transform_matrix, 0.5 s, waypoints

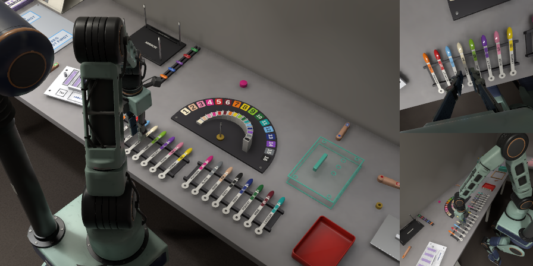R 329 274 62, 0 0 -100, 6 -100 0, 23. Base. Camera -277 -563 1238, 47 45 -76, 69 -72 0
matrix: 0.998 0.061 -0.002 0.329 0.061 -0.998 -0.004 0.274 -0.002 0.004 -1.000 0.062; gripper: 0.023
base: 0.000 0.000 0.000

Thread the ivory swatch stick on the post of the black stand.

matrix: 0.998 0.070 0.006 0.325 0.070 -0.998 0.003 0.272 0.006 -0.002 -1.000 0.030
